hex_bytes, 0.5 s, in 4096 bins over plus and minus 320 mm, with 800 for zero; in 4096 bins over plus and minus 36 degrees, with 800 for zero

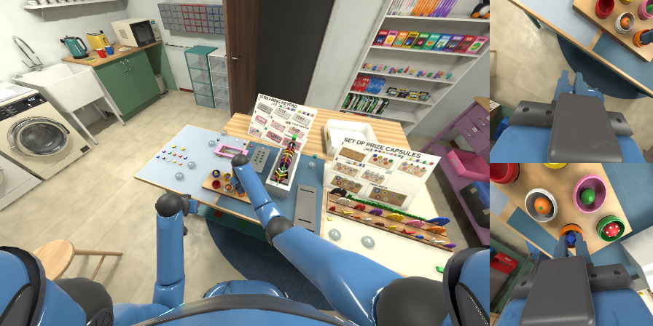R -22 749 468, -1 100 0, 77 0 63, 19. L -228 664 324, 1 91 41, 100 -1 0, 14. Base. Head 0 49. Camera 1630, 0 75 66, 100 0 0

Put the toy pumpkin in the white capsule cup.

80180080B8027F9800BD2800800800800800800D9E800800800800800
